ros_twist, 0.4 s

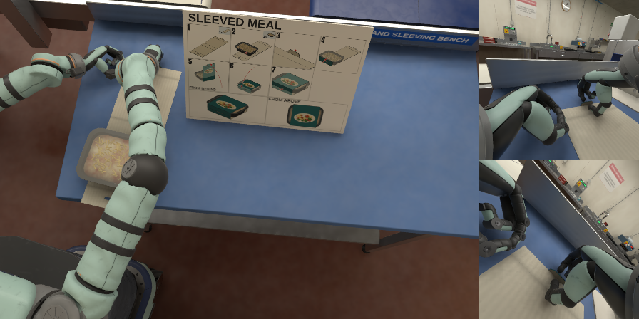R 750 -121 900, 7 1 -100, 100 7 7, 8, tips 15 24 90, 15 53 92, 5 36 62. L 714 -45 913, 6 -79 -61, -100 -8 -1, 0, tips 15 -34 90, 16 -42 91, 5 -38 53. Base. Camera 250 -514 1963, 28 8 -96, 30 -95 1

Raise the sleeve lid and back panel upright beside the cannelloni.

right_twist: {linear: {x: -0.001, y: 0.000, z: 0.002}, angular: {x: 0.02, y: -0.19, z: 0.00}}
right_gripper: {position: 0.001}
right_thumb: {thumb_x: 0.000, thumb_y: 0.009, thumb_z: 0.000}
right_index: {index_x: 0.003, index_y: -0.014, index_z: 0.001}
right_middle: {middle_x: 0.000, middle_y: 0.000, middle_z: 0.000}
left_twist: {linear: {x: -0.038, y: 0.037, z: 0.009}, angular: {x: 0.00, y: 0.00, z: 0.00}}
left_gripper: {position: 0.000}
left_thumb: {thumb_x: -0.003, thumb_y: 0.017, thumb_z: 0.010}
left_index: {index_x: -0.002, index_y: -0.015, index_z: 0.010}
left_middle: {middle_x: 0.000, middle_y: 0.003, middle_z: 0.000}
cmd_vel: {linear: {x: 0.000, y: 0.000}, angular: {z: 0.000}}
